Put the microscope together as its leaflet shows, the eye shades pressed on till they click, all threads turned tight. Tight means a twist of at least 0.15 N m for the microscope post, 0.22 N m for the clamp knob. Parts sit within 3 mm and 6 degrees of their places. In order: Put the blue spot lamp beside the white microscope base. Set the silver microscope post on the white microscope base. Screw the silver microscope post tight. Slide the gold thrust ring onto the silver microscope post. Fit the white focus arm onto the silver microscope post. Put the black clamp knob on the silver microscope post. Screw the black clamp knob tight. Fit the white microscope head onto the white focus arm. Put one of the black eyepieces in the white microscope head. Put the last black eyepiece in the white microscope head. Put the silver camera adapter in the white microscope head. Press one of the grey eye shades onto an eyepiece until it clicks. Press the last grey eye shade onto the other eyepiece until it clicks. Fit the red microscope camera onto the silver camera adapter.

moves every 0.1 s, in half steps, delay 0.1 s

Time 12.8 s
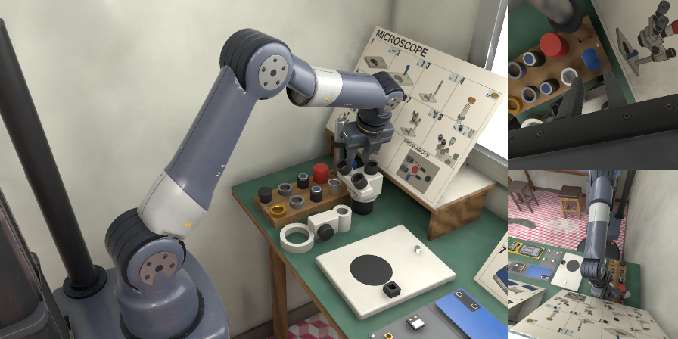C535 R552661487489594533596501529030e494569424

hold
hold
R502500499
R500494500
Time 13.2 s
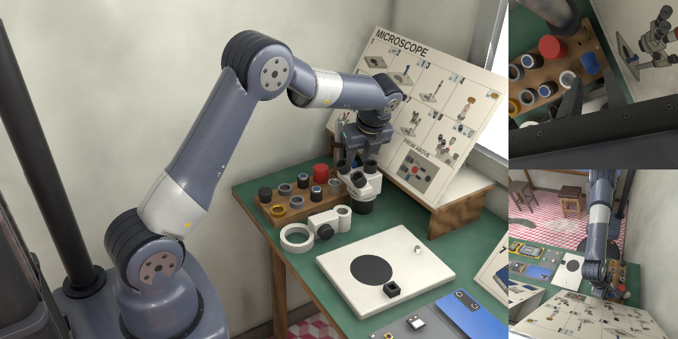C535 R552661487489594533595500530030e495570425

R498490501499500496500
R497488503497496497500
R498488505492494497500
R498490505490492496500
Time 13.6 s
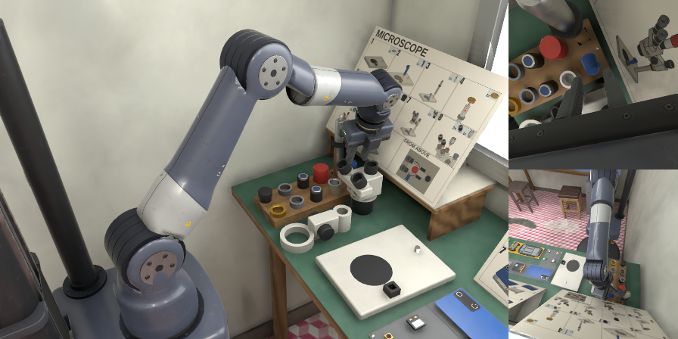C535 R552660488490595531595500532030e494569425

R497494508486488493500
R495498509484486493500
R496502510486486493500
R496506506489488494500
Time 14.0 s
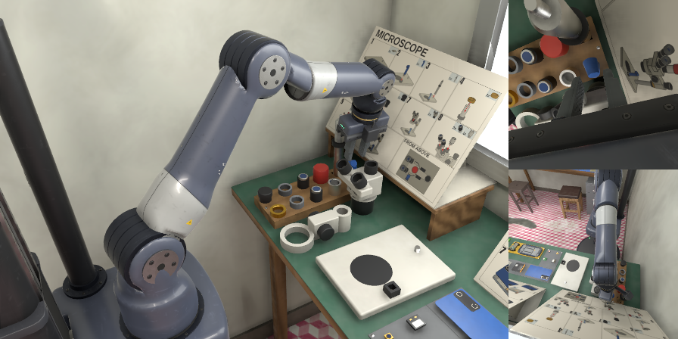C535 R551659491492598520592499540030e493571429

R497508503490492496500
R498506501492496497500
R498504501
R499500498500498500500
